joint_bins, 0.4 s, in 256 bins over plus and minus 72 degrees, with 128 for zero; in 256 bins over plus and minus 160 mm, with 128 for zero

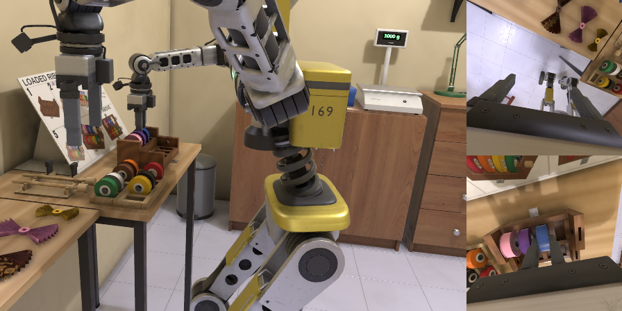R joints 97 82 -105 107 -91 82 -145, 380 -411 92, 0 0 -100, -18 -98 0, 20. L joints -28 132 43 117 125 -80 48, 363 233 269, 0 0 -100, 0 -100 0, 110. Torso joints 365. Base. Camera 160 914 458, -6 -95 -31, -100 4 6

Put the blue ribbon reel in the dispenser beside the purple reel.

128 128 128 128 128 128 128 80 128 128 128 128 128 128 128 255 128 128 128 128
